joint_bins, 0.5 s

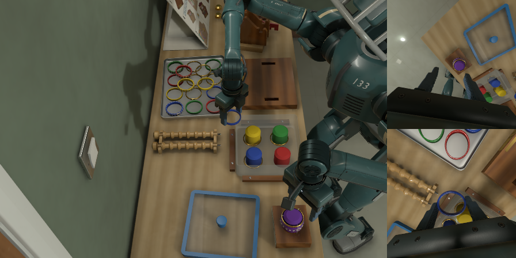R joints 117 39 -113 110 -74 77 -47, 430 -152 91, 3 0 -100, -93 -37 -3, 64. L joints 133 52 -112 90 -65 103 -130, 450 309 247, -1 0 -100, 25 -97 0, 60. Torso joints 254. Base. Camera 816 716 1209, -17 -60 -78, -92 37 -8

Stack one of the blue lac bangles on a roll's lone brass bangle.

121 57 140 96 145 121 164 138 128 128 128 128 128 128 128 140 128 128 128 128
